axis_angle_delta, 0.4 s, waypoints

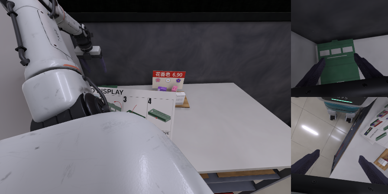R 372 21 510, 0 0 -100, 0 100 0, 128. L 100 859 192, 13 32 -94, 93 -36 0, 94. Base. Head 66 38. Camera 105 80 523, 32 72 -62, 91 -41 0

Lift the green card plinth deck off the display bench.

right position: 0.0 -0.1 0.0
left position: -4.1 6.2 -14.0; rotation: 0.95 -0.32 0.08 8.4; gripper: 2.5
base: 0.0 0.0 0.0
